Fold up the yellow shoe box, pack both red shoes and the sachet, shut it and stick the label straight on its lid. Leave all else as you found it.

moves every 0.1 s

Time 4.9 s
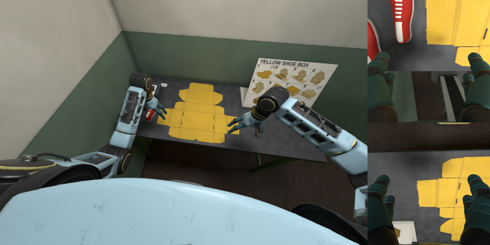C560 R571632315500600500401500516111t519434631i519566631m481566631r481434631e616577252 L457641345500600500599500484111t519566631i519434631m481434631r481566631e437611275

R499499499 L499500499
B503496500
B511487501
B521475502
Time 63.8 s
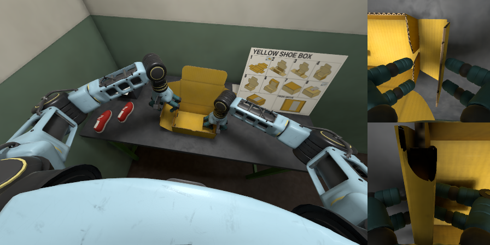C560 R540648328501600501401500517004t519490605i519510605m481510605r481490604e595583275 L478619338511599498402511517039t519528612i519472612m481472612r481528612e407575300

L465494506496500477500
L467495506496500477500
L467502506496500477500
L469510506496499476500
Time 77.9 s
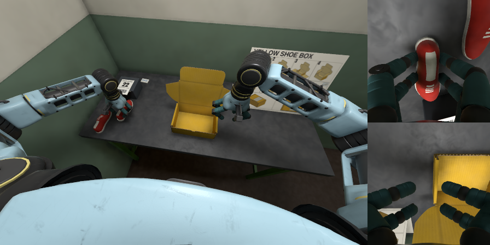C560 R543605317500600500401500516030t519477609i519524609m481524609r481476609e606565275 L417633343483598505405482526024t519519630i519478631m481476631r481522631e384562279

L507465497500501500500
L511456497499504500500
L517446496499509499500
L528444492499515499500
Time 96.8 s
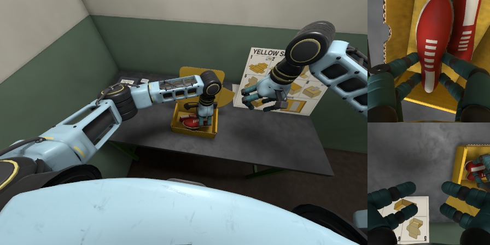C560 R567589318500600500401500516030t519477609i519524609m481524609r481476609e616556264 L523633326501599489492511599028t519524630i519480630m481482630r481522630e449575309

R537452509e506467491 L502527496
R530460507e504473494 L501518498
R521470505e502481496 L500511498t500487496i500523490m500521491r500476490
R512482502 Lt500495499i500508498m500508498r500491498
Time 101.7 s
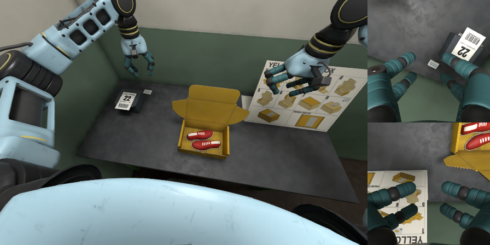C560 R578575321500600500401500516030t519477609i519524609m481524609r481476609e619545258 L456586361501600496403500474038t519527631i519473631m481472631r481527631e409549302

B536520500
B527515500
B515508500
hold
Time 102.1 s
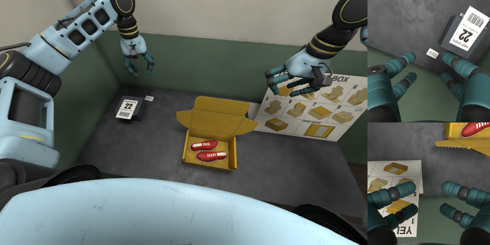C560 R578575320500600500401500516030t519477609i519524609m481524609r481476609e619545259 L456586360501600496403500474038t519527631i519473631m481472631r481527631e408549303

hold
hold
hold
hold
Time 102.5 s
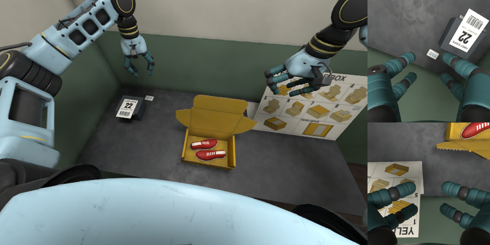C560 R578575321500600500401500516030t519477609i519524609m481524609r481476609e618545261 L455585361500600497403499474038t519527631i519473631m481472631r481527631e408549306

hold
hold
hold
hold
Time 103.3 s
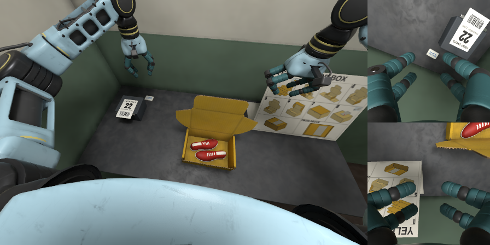C560 R578575321500600500401500516030t519477609i519524609m481524609r481476609e618545261 L455586362500600497404499471041t519529631i519471631m481471631r481528631e408549305

L494522508501477501500
L491532513501468501500m500498500
L489539517501460501500
L488544519502456501500
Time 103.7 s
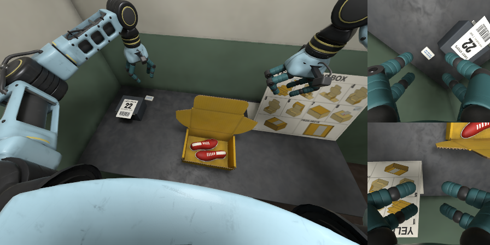C560 R578575321500600500401500516030t519477609i519524609m481524609r481476609e618545261 L453596366500600497420499439045t519531631i519469631m481469631r481531631e408553306

L488545520502454501500
L488546520502454501500
L487547520502457501500
L487546519502463501500e512514503
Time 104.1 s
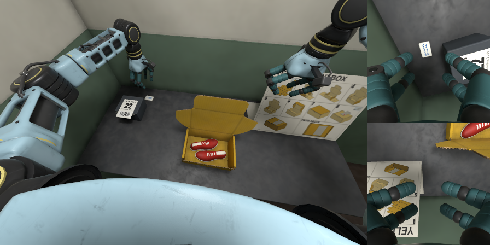C560 R578575321500600500401500516030t519477609i519524609m481524609r481476609e618545261 L449611373500600498460498409046t519531631i519469631m481469631r481531631e411559307

L489540516502474500500
L491530513502484500500
L495518508
L497509503
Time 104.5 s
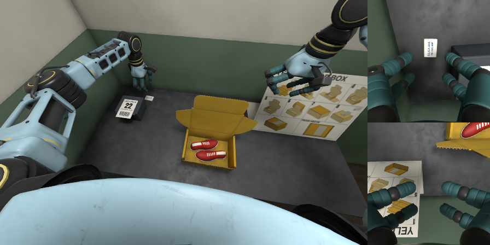C560 R578575321500600500401500516030t519477609i519524609m481524609r481476609e618545261 L446621377500600499477499403046t519531631i519469631m481469631r481531631e415562307

hold
hold
hold
L501505502t500506500i500494500m500494500r500507500
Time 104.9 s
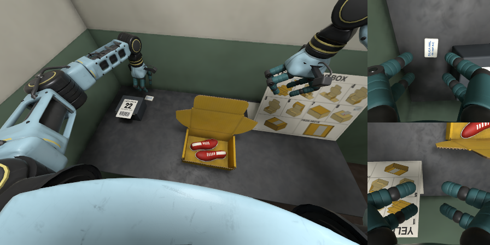C560 R578575321500600500401500516030t519477609i519524609m481524609r481476609e618545261 L446622378500600500478500403046t519531631i519469631m481469631r481531631e415562307

L502513505t500512500i500488500m500488500r500512500
L502525506
L502535505
L502540503501501500500
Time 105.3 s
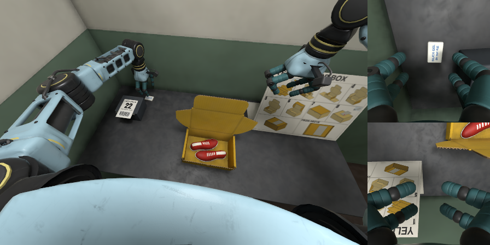C560 R578575321500600500401500516030t519477609i519524609m481524609r481476609e618545261 L447630380500600499478499403068t519543631i519458631m481458631r481542631e419565309

L501539501
L500533499
L500526498
L499518498
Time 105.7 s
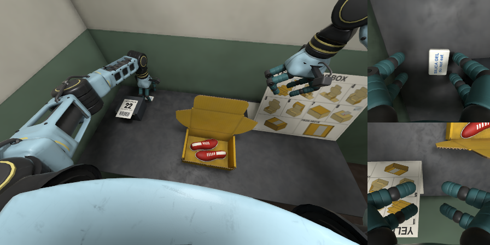C560 R578575321500600500401500516030t519477609i519524609m481524609r481476609e618545261 L447641380500600500477500403069t519543631i519457631m481457631r481542631e423569309

L499511499t500495500i500506500m500506500r500494500
hold
Lt500495500
L500500498t500495500i500505500m500505500r500495500
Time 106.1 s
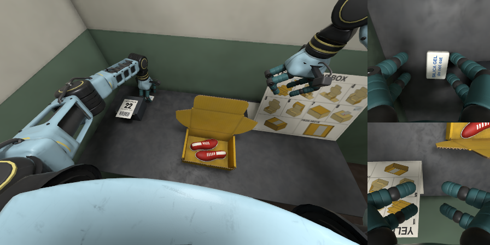C560 R578575321500600500401500516030t519477609i519524609m481524609r481476609e618545261 L447643380500600500477500403059t519538631i519463631m481462631r481537631e424570309

Lt500495500i500505500m500505500r500495500
Lt500495500i500505500m500505500r500495500
Lt500495500i500505500m500505500r500495500
Lt500495500i500505500m500505500r500495500
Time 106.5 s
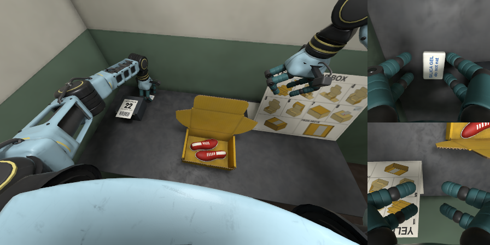C560 R578575321500600500401500516030t519477609i519524609m481524609r481476609e618545261 L447643380500600500477500403048t519532631i519468631m481468631r481532631e424571308

Lt500495500i500505500m500505500r500495500
Lt500495500i500505500m500505500r500496500
Lt500495500i500505500m500505500r500496500
Lt500495500i500505500m500505500r500496500
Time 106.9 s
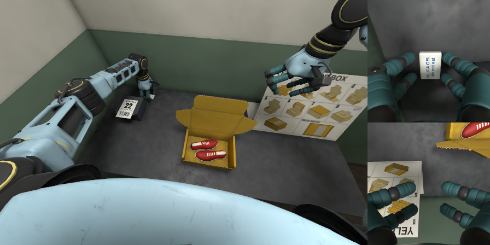C560 R578575321500600500401500516030t519477609i519524609m481524609r481476609e618545261 L447643380500600500477500403037t519526631i519473631m481473631r481527631e424570308

Lt500495500i500505500m500505500r500496500
Lt500495500i500505500m500505500r500496500
Lt500495500i500504500m500505500r500496500
Lt500501500i500499500m500502500r500499500
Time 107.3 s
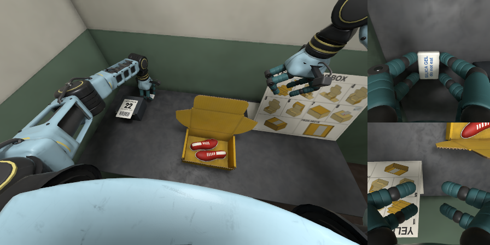C560 R578575321500600500401500516030t519477609i519524609m481524609r481476609e618545261 L447643380500600500477500403030t519523631i519476631m481477631r481524631e424570309

Lt500497499i500505499m500505499r500496499
Lt500494498i500511497m500509497r500491498
L500497499t500493498m500510497
L500494499
L500488499m500508498r500492498
L499484498i500508498
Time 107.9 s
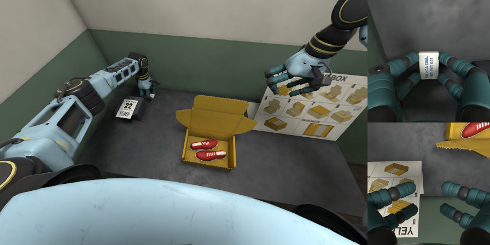C560 R578575321500600500401500516030t519477609i519524609m481524609r481476609e618545261 L447642380500600500477500403027t519521631i519478631m481479631r481523631e423570308

L499475498
L500469498
L500468497e491485501
L500470495500501500500
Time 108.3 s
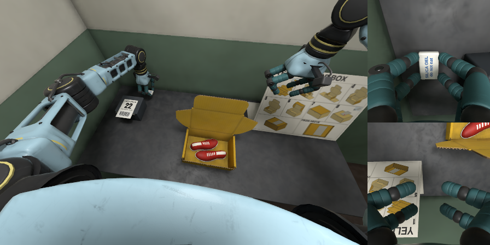C560 R578575321500600500401500516030t519477609i519524609m481524609r481476609e618545261 L447633380500600501477501403026t519521631i519478631m481479631r481522631e420567308

L502466489500506500500
L506461482499512500500
L510456473499520500500
L514456466499528500500
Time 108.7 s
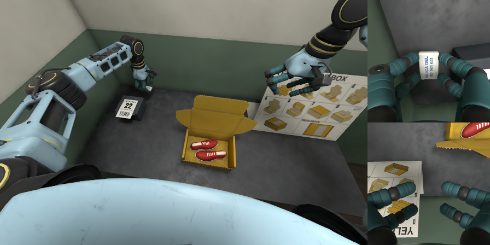C560 R578575321500600500401500516030t519477609i519524609m481524609r481476609e618545261 L448621376500600501466501406026t519521631i519478631m481479631r481522631e413562307

L517458463499531500500
L518461463499529500500
L515468468499522500500
L511476476499515500500
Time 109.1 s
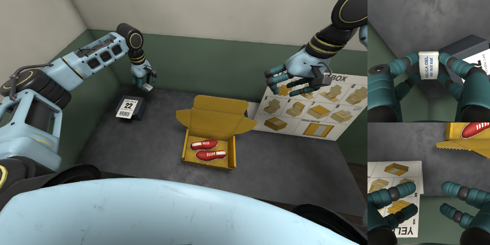C560 R578575321500600500401500516030t519477609i519524609m481524609r481476609e618545261 L453610366500600501441501419026t519521631i519478631m481479631r481522631e406559304

L506486485
hold
hold
L501499498
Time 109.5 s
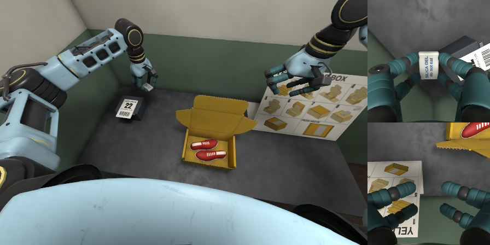C560 R578575321500600500401500516030t519477609i519524609m481524609r481476609e618545261 L455605361500600500433500425026t519521631i519478631m481479631r481522631e405558303

hold
hold
hold
B499500500
B492496500
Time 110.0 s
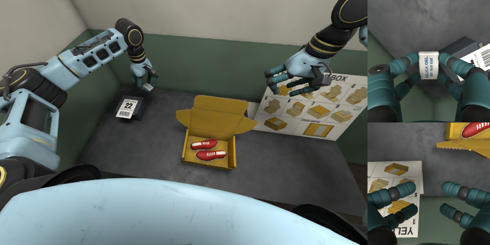C560 R578575321500600500401500516030t519477609i519524609m481524609r481476609e618545261 L456605361500600500433500425026t519521631i519478631m481479631r481522631e405558303

B480490499
B467484498
B457479498
B451476498
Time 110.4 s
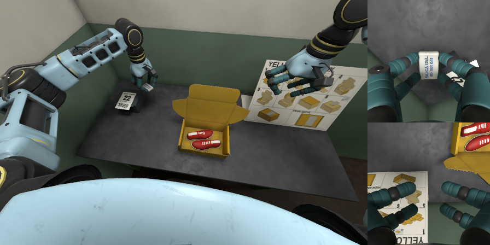C560 R578575320500600500401500516030t519477609i519524609m481524609r481476609e618545263 L456605360500600500433500426026t519521631i519478631m481479631r481522631e404558305

B450476498
B454479498
B463483498
B476488499
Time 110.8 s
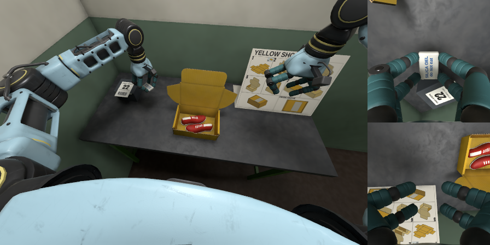C560 R578575322500600500401500516030t519477609i519524609m481524609r481476609e617546264 L456605362500600501433500426026t519521631i519478631m481479631r481522631e405558306

hold
hold
hold
L498500500
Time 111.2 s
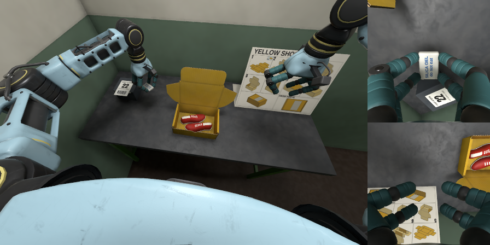C560 R578575321500600500401500516030t519477609i519524609m481524609r481476609e618545260 L456606361500600500433500425026t519521631i519478631m481479631r481522631e406558302

hold
hold
hold
hold
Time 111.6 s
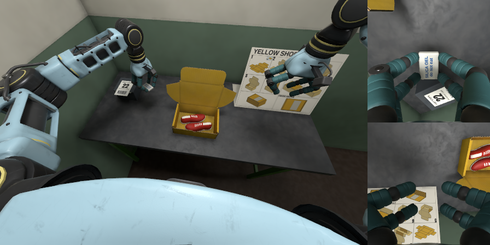C560 R578575321500600500401500516030t519477609i519524609m481524609r481476609e618545261 L456605361500600500433500425026t519521631i519478631m481479631r481522631e405558304

hold
hold
hold
hold
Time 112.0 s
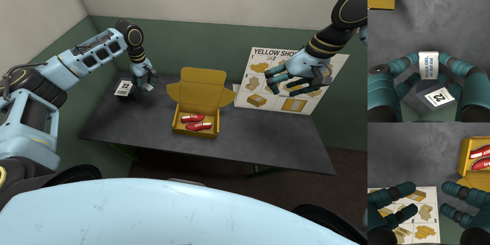C560 R578575321500600500401500516030t519477609i519524609m481524609r481476609e618545261 L456605361500600500433500425026t519521631i519478631m481479631r481522631e405558303

Lr500492497
hold
L500499495500502500500
L499497486500505500500
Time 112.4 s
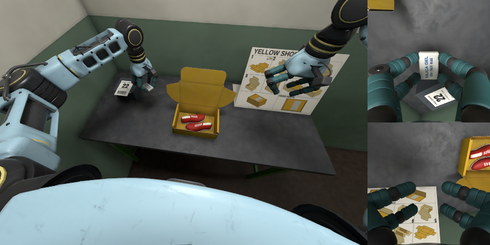C560 R578575321500600500401500516030t519477609i519524609m481524609r481476609e618545261 L456605360500600500433500426026t519521630i519478631m481479631r481522630e405558303

L499494472500511500500
L498491455500517500500
L503491445500523500500
L511493444500527500500
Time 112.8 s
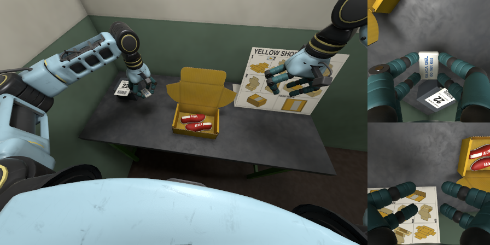C560 R578575321500600500401500516030t519477609i519524609m481524609r481476609e618545261 L456603347500600501420501440026t519521630i519478631m481479631r481522630e398557298

L526499452499529500500
L544506465499530500500
L558512477498530500500e533507524
L567516485499530500500
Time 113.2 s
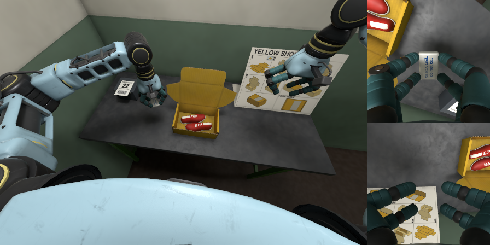C560 R578575321500600500401500516030t519477609i519524609m481524609r481476609e618545261 L470605336500600500405500470026t519521630i519478631m481479631r481522630e401559300

L571518488499530500500
L572519489500530500500
L573519489500528500500
L573519490501524499500
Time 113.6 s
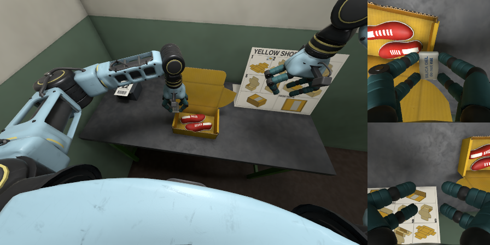C560 R578575321500600500401500516030t519477609i519524609m481524609r481476609e618545261 L493611333499600499400499502026t519521630i519478631m481479631r481522630e419562309

L569521490501519499500
L561525492501512499500e555509507
L547530493e543510502
L530535496
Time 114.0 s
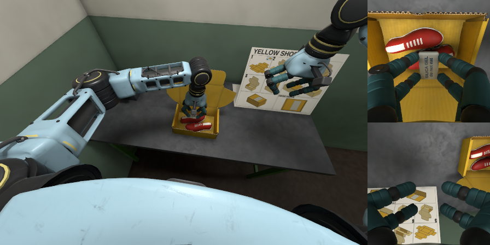C560 R578575321500600500401500516030t519477609i519524609m481524609r481476609e618545261 L512620331499600499401499516026t519521630i519478631m481479631r481522630e437566312

L515535497
L505532499
L501525499
L499518499
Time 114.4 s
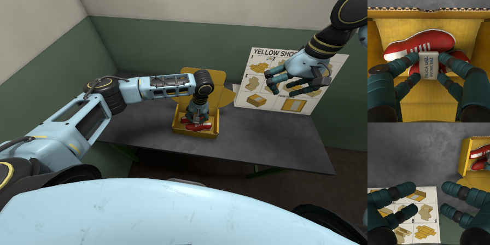C560 R578575321500600500401500516030t519477609i519524609m481524609r481476609e618545261 L515630330499600500401499516026t519521630i519478631m481479631r481522630e441570311

L499510499t500498500i500504499m500504499r500496499
Lt500499500i500501500m500501500r500501500
Lt500502500i500498500m500498500r500502500
Lt500504500i500496500m500496500r500504500
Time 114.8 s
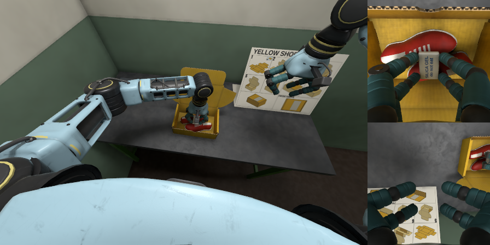C560 R578575321500600500401500516030t519477609i519524609m481524609r481476609e618545261 L515632330500600500401500516029t519523631i519477631m481478631r481524630e441571311

Lt500507500i500492500m500492500r500507500
Lt500508500i500491500m500492500r500508501
Lt500505500i500491500m500495500r500509501
Lt500502500i500491501r500508501
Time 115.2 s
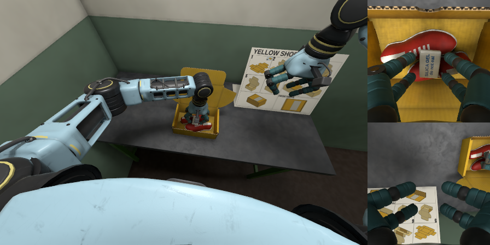C560 R578575321500600500401500516030t519477609i519524609m481524609r481476609e618545261 L515632330500600500401500516042t519530631i519472630m481471631r481531631e441571311

Li500492501
L499498499i500493501
L499493499r500500501
L500484500r500496500
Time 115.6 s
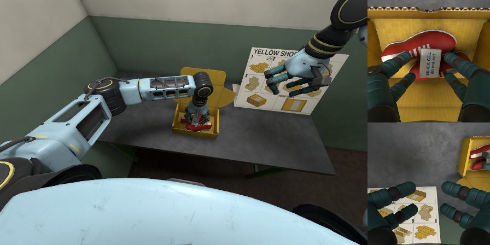C560 R578575321500600500401500516030t519477609i519524609m481524609r481476609e618545261 L515631330500600500401500516048t519530631i519466631m481470631r481535631e441571311

L499477500i500502500r500495500
L499474500500501500500i500504500
L494469500500504498500
L488463501499510496500i500503500
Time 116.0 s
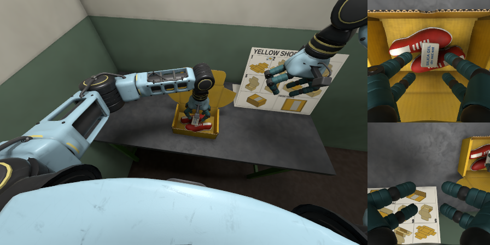C560 R578575321500600500401500516030t519477609i519524609m481524609r481476609e618545261 L514622331501600500402501518045t519530631i519468631m481470631r481531631e440568312

L477458503499517493500t500496500i500505500m500504500r500495500
L467458504498526490500i500505500
L458460505499533487500i500505499m500505499r500495499
L453462506500538485500i500503500m500501500r500498500e442488488
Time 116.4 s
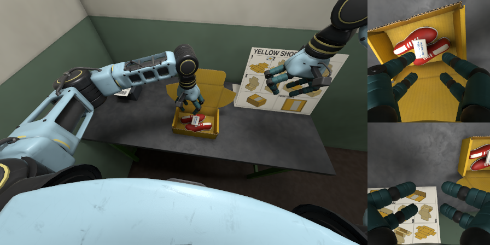C560 R578575321500600500401500516030t519477609i519524609m481524609r481476609e618545261 L504608332512599497412512545037t519527631i519473631m481474631r481526631e427564311

L450463507502539483500t500497499i500505499m500505499r500494499
L450464507503540483500t500499500i500501500m500500501r500501500
L450464507505540482500r500501500
L450464507506539482500m500498501
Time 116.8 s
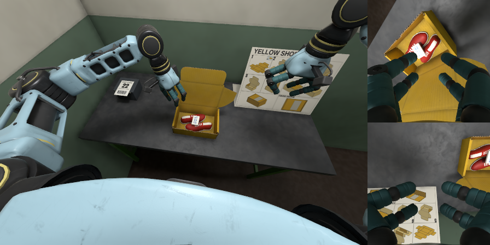C560 R578575321500600500401500516030t519477609i519524609m481524609r481476609e618545261 L489596335529595492444524579034t519526631i519475631m481475631r481525631e409560305

L452466509508538481500
L455469512510538480500i500499500
L463476520511537480500
L474485532512535480500
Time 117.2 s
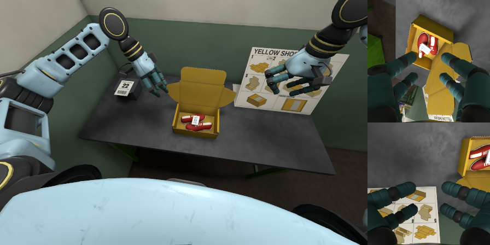C560 R578575321500600500401500516030t519477609i519524609m481524609r481476609e618545261 L476587340545588486487522597035t519526631i519474631m481474631r481526631e398559297

L485494543512530482500
L495502552510523486500e525503518
L500506550508515491500
L502506542505508495500
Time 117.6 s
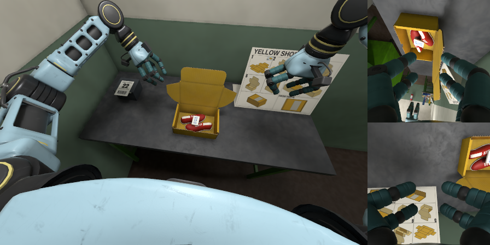C560 R578575321500600500401500516030t519477609i519524609m481524609r481476609e618545261 L474587355555582481515512598035t519526631i519474631m481474631r481526631e403561301

L502504528
hold
hold
L500500501
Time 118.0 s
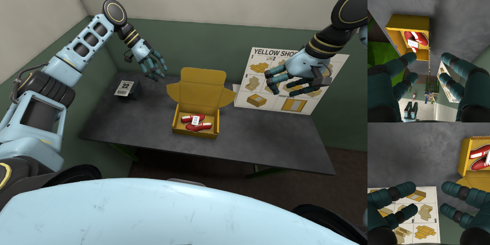C560 R578575321500600500401500516030t519477609i519524609m481524609r481476609e618545261 L474588361555581482517511598035t519526631i519474631m481474631r481526631e408561305

L500500500
hold
Rt500499501i500501501r500499501
Rt500494507i500505507m500505507r500495507
Rt500482518i500518518m500518518r500482518
Rt500469520i500533521m500533521r500467521
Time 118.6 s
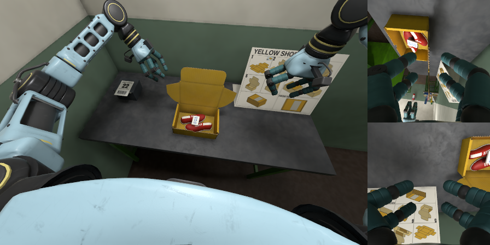C560 R578575321500600500401500516042t519470617i519529616m481529616r481471616e618545261 L474588361555581482516511598035t519526631i519474631m481474631r481526631e409561305

Rt500466515i500533516m500533516r500467516
Ri500527507m500528507r500473507
Rt500490501i500515501
Rt500495500r500493500
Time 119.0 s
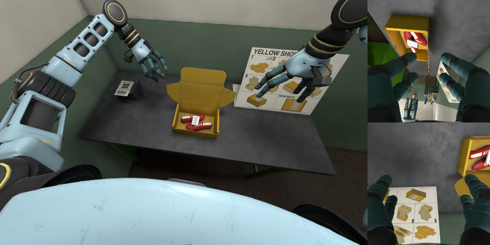C560 R578575321500600500401500516110t518437631i519563631m481564632r481437631e618545261 L474588361555581482516511598035t519526631i519474631m481474631r481526631e409561305

hold
R499500499500499500500t500504500i500493500m500494500r500506500
R499501501500495502500t500512500i500487500m500488500r500512500
R497502504501489504500
